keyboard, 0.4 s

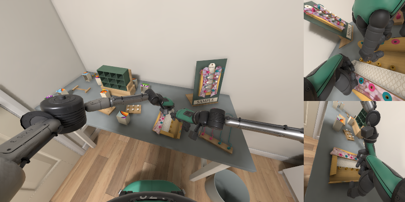R 146 492 297, -4 99 11, -65 -11 75, 31, tips 16 15 108, 16 79 109, 6 43 74, -10 40 66, -21 39 59. L 101 536 417, 2 100 5, -87 5 -50, 0, tips 16 -38 101, 19 -57 104, 6 -43 72, -10 -40 64, -22 -40 59. Base. Head 0 41. Camera 538, 0 72 70, 100 0 0

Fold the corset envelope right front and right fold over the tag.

R> a10 w5 i1 x1 thumb -1 -1 1 L> z3
